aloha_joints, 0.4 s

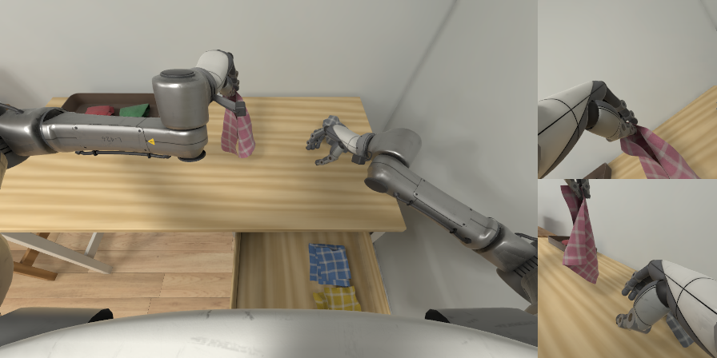R joints 18 48 -37 125 36 -46 46, 571 -139 992, 8 48 -87, 91 33 27, 36, tips 14 25 134, 25 77 135, 7 77 135, -11 77 131. L joints 62 53 -73 133 4 -83 90, 629 94 1175, 53 -7 -85, -84 11 -53, 0, tips 17 -43 135, 26 -55 136, 6 -53 137, -11 -52 132. Torso joints 831. Base. Head 0 56. Camera 127 0 1518, 56 0 -83, 0 -100 0
[1.089, 0.930, -1.270, 2.323, 0.068, -1.453, 1.572, 0.00, 0.017, -0.043, 0.135, 0.026, -0.055, 0.136, 0.006, -0.053, 0.137, -0.011, -0.052, 0.132, 0.314, 0.843, -0.644, 2.184, 0.620, -0.794, 0.803, 0.34, 0.014, 0.025, 0.134, 0.025, 0.077, 0.135, 0.007, 0.077, 0.135, -0.011, 0.077, 0.131, 0.831, 0.000, 0.000, 0.000, 0.001, 0.976]

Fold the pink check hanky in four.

[1.079, 0.952, -1.266, 2.320, 0.059, -1.387, 1.555, 0.00, 0.019, -0.061, 0.128, 0.023, -0.046, 0.132, 0.006, -0.046, 0.133, -0.011, -0.052, 0.132, 0.316, 0.835, -0.638, 2.180, 0.637, -0.793, 0.818, 0.27, 0.015, 0.033, 0.133, 0.025, 0.074, 0.135, 0.007, 0.076, 0.135, -0.011, 0.074, 0.131, 0.831, 0.000, 0.000, 0.000, 0.001, 0.976]
